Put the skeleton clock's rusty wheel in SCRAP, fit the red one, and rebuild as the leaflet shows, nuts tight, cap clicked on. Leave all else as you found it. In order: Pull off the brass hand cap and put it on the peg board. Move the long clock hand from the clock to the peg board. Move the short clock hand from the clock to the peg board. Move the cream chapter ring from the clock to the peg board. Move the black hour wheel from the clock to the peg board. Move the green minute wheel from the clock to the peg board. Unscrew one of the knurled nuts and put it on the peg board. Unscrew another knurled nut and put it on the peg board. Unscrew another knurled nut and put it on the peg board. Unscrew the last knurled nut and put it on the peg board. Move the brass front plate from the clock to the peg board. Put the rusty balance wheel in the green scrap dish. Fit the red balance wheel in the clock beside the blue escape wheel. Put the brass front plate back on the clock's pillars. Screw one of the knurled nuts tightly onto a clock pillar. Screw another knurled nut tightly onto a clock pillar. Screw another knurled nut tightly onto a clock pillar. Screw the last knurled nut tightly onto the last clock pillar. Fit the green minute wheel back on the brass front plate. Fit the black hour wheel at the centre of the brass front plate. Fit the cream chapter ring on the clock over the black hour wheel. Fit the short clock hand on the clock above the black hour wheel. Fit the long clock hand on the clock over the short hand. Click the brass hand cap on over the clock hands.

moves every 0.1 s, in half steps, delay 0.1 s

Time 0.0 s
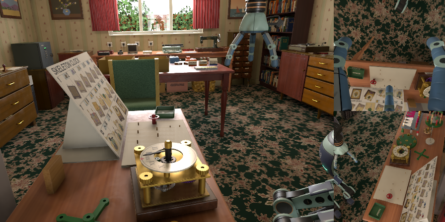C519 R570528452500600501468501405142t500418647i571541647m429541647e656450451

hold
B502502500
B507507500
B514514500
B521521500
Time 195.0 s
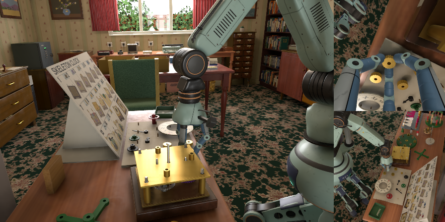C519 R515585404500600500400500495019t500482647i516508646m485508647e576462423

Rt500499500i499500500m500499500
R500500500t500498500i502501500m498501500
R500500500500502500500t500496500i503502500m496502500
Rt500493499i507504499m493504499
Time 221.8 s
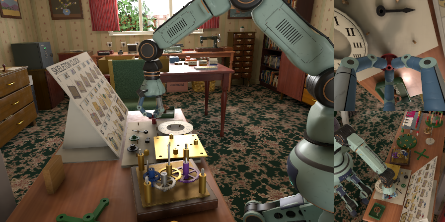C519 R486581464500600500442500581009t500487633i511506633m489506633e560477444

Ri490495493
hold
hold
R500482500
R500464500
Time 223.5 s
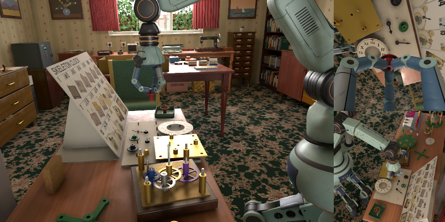C519 R486550436500600500432500573008t500488632i511506632m490506632e571465432

R502500393498492501500
R503500394497492499500
R503500394499492498500
R503500394500492500500
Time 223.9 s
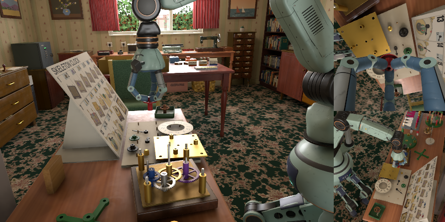C519 R487550412500600500427500569008t500488632i511506632m490506632e571465425

R502500393498492501500m510493492
R502500393497492499500
R502504393497492499500
R502516397500492500500
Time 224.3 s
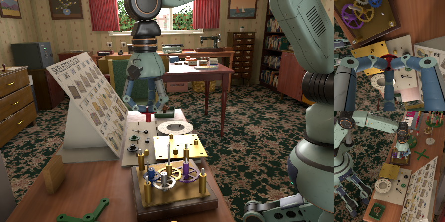C519 R487550389500600500424500564008t500488632i510506632m490506632e568468417

R502538418500492500500
R501558443498492501500
R499562473
R501552493
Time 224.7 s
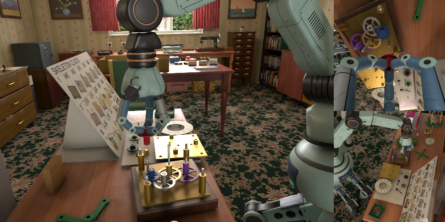C519 R488558371500600500420500560008t500487632i510506632m490506632e564473408

R501528502
hold
hold
hold
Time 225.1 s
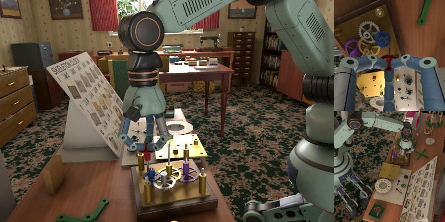C519 R488565370500600500420500559008t500487632i510506632m490506632e562474408

hold
R497502499
R497506499
R498508501
R500508500
R500508500
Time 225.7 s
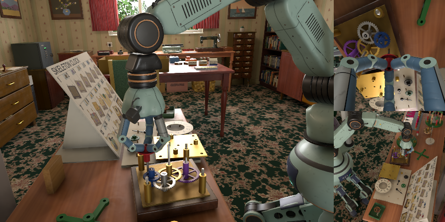C519 R488566370500600500420500559008t500487632i510506632m490506632e562475407

R500510500
R500510500
R500510500
R500510500
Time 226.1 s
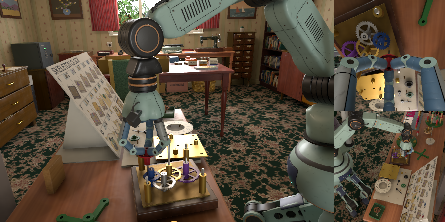C519 R488568370500600500420500559008t500487632i510506632m490505632e561475407

R500510500
R500510500
R500510500
R500510500
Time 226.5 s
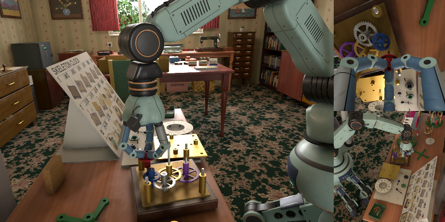C519 R488570370500600500420500559008t500487632i510506632m490505632e561476407

R500510500
R500510500
R500510500
R500510500
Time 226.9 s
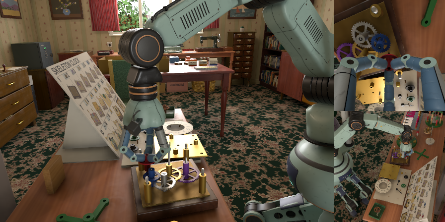C519 R488573370500600500419500559008t500487632i510506632m490505632e560476407

R500508500
R499508498
R499510498
R500510500
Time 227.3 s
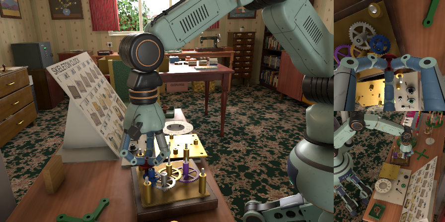C519 R488575370500600500419500559008t500487632i510506632m490505632e559477407

R500510500
hold
hold
Rt500505497i493497496m508495494
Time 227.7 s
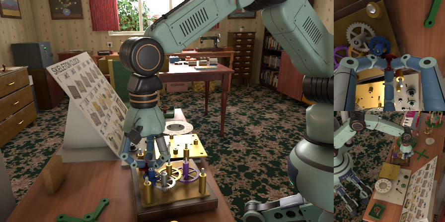C519 R488576370500600500419500559009t500487632i511506632m489505632e559478406

Rt500502499i497499499m503498498
Rt500499500i501500500m499500500
Rt500497500i503502500m497502500
Rt500495500i504503500m496502500
Rt500493500i506504500m493504500
Rt500496500i507504500m493505500
Ri506504501m494505501
